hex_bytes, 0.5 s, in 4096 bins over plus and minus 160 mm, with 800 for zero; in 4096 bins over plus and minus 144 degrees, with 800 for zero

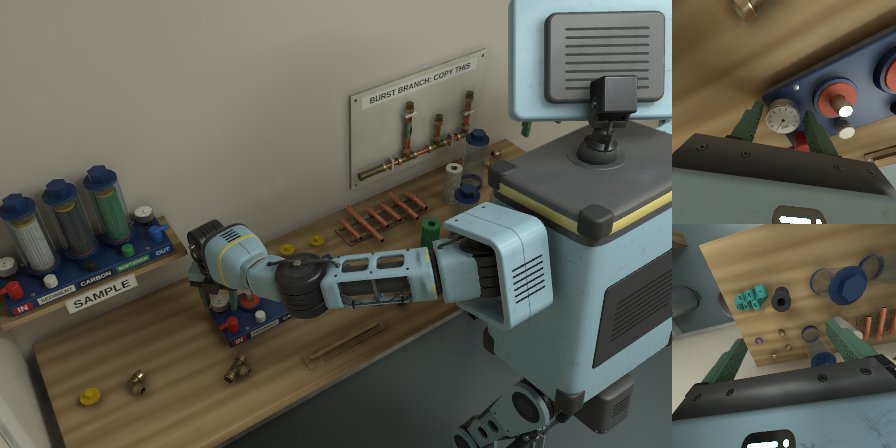R 532 921 1413, 0 100 -1, -84 -1 -53, 110. L -303 1131 985, -2 100 -2, 99 1 -14, 56. Base. Camera 1190, -1 67 75, 100 2 0

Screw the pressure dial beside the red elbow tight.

8008008008008008000008008007FF7FF80264E7CB800800800
